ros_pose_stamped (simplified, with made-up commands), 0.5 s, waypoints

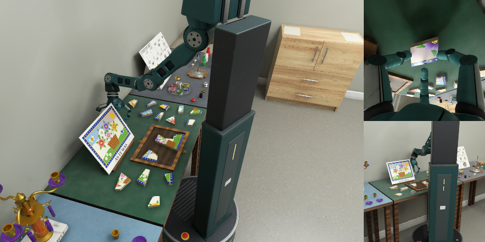R 470 187 46, -9 -19 -98, 58 -81 10, 49, tips 0 -39 149, 33 19 149, -19 11 145. Base. Camera -591 751 952, 56 -55 -62, -69 -72 2
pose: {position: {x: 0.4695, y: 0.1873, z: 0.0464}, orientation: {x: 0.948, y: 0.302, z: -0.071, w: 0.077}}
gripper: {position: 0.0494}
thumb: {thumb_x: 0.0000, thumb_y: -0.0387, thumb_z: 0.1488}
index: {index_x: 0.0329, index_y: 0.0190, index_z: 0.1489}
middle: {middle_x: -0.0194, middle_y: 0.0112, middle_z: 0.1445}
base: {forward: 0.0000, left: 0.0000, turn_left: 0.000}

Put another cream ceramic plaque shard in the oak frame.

pose: {position: {x: 0.4741, y: 0.1729, z: 0.1718}, orientation: {x: 0.942, y: 0.322, z: -0.054, w: 0.078}}
gripper: {position: 0.0344}
thumb: {thumb_x: 0.0000, thumb_y: -0.0268, thumb_z: 0.1451}
index: {index_x: 0.0189, index_y: 0.0111, index_z: 0.1442}
middle: {middle_x: -0.0188, middle_y: 0.0110, middle_z: 0.1438}
